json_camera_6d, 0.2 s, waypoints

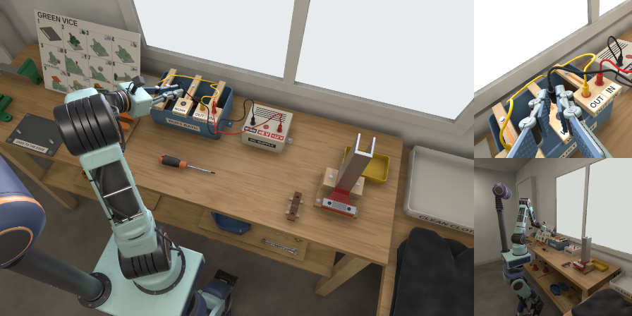R -200 -214 1132, 66 -28 70, 67 65 -37, 12. Base. Camera 1091, -1 -49 -87
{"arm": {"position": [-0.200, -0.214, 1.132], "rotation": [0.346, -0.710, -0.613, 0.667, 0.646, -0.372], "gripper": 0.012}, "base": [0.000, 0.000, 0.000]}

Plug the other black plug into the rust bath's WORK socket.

{"arm": {"position": [-0.199, -0.213, 1.134], "rotation": [0.347, -0.710, -0.613, 0.666, 0.646, -0.373], "gripper": 0.000}, "base": [0.000, 0.000, 0.000]}
